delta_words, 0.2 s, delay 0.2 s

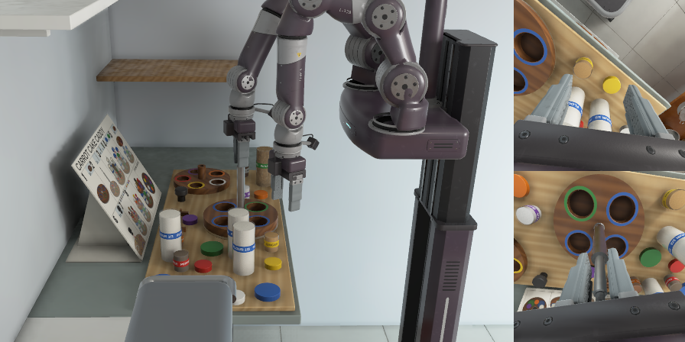R -35 596 1554, 0 100 -1, 33 -1 -94, 24. L 80 635 1387, 0 100 0, 51 1 -86, 68. Base. Camera 798, 0 37 93, 100 -1 0

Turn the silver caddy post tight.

R up 1 near 1 ccw 28 L right 0 B500500500
